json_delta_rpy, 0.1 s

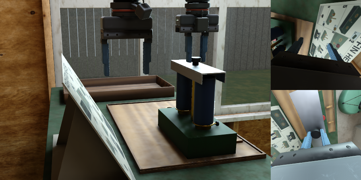R 698 304 256, -1 1 -100, -93 -37 0, 30. L 853 513 255, 0 0 -100, 91 42 1, 83. Camera 690 1215 388, 19 -95 -24, -98 -20 -1

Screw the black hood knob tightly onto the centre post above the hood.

{"right": {"position": {"x": -0.9, "y": 0.2, "z": -0.1}, "rotation": {"roll": -0.4, "pitch": -0.5, "yaw": -5.3}, "grip": 0.41}}
